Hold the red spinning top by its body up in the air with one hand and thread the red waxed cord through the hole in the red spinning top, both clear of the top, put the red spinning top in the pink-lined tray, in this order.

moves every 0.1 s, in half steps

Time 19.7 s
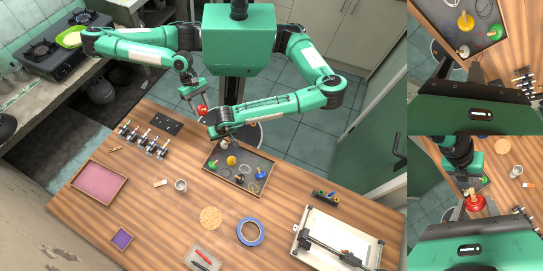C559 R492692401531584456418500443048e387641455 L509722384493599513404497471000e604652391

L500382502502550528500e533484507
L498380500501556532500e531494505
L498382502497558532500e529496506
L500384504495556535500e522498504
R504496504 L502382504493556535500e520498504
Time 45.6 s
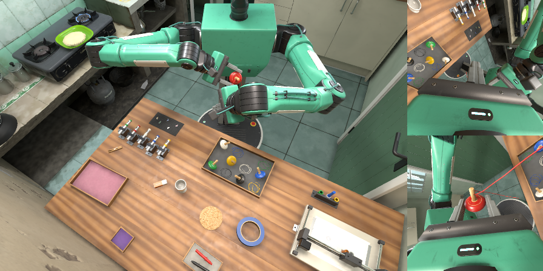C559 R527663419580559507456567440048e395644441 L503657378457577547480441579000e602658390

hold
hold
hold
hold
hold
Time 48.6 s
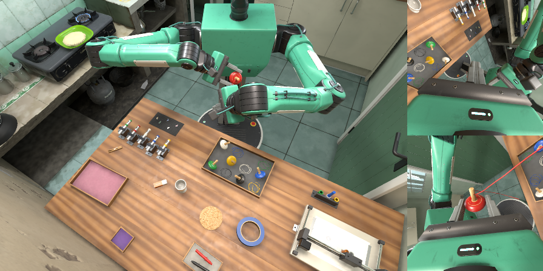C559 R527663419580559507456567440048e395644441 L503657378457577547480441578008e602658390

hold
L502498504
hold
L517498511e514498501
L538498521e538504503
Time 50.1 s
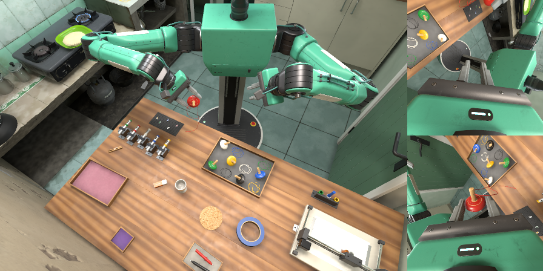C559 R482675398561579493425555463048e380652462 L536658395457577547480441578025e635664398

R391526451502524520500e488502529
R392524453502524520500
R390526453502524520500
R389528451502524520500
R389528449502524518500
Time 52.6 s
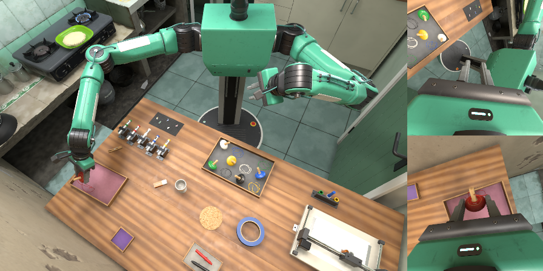C559 R360733344471587460419500559048e380666459 L535657395457577547480441578025e635663398

R520578526e498522502
R518570523
R516558519
R511542515
R507528509
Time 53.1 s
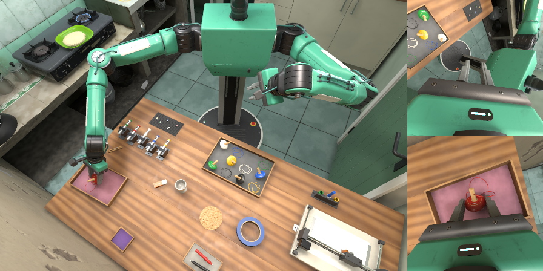C559 R363752349471587460419501559048e379671460 L536658395457577547480441578025e635664398

R504518506
R504512504
R502506504
hold
hold
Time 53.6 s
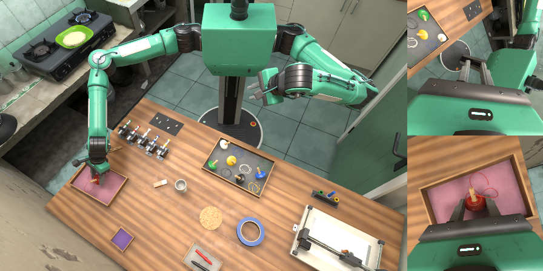C559 R364755350471587459419501558048e379672460 L536657395457577547480441578025e635664398

hold
hold
hold
hold
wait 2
R502502502500500500518
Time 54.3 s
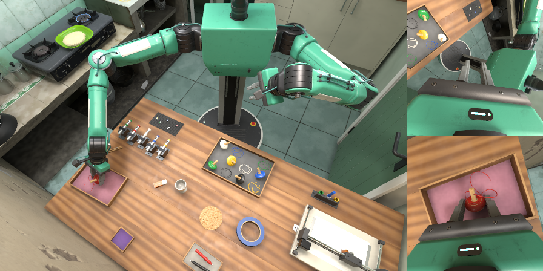C559 R364755350471587459419501559048e379672460 L536658395457577547480441578025e634664397

hold
hold
R502496502
hold
hold
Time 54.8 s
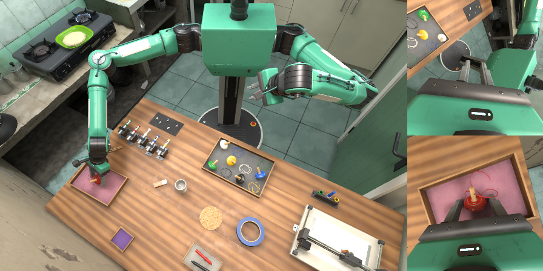C559 R364756350472587459419501558066e379672460 L536657395457577547480441578025e635664398

R503492506
R507488509
R511480513
R513472517
R516468521
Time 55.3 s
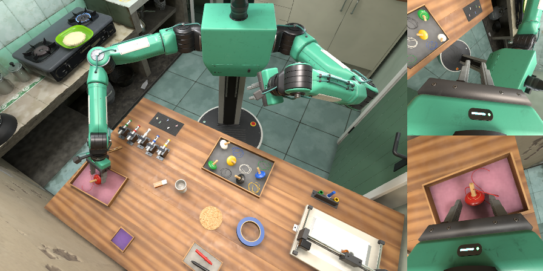C559 R366751353471587459419501558066e377671463 L536658395457577547480441578025e635664398

R516468523
R520454528
R527436540
R534422545
R536420547 L502498504498500500500
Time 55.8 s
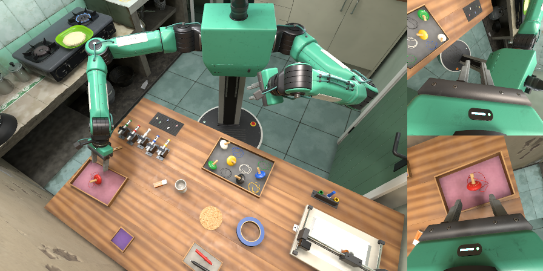C559 R372736362471587459419501558066e374668475 L535657395457577547480441578025e635664397

R532430543
R525446532
R516466521
R507484509
hold
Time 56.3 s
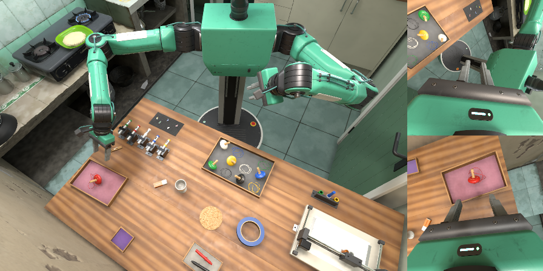C559 R377726369471587459419501558066e372667482 L535658395457577547480442579025e634663397

hold
hold
hold
hold
hold
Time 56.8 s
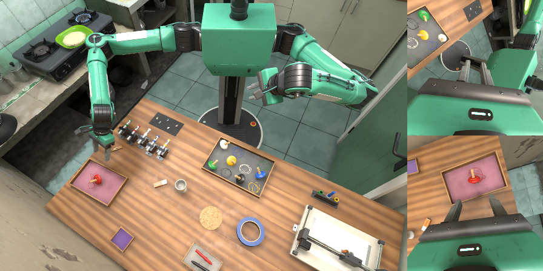C559 R377726369471587459419501558066e372667482 L535658395457577547480442579025e634663397

hold
hold
hold
hold
hold
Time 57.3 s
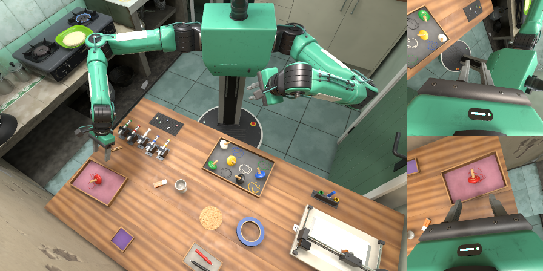C559 R377726369471587459419501558066e372667482 L535658395457577547480442579025e634663397

done
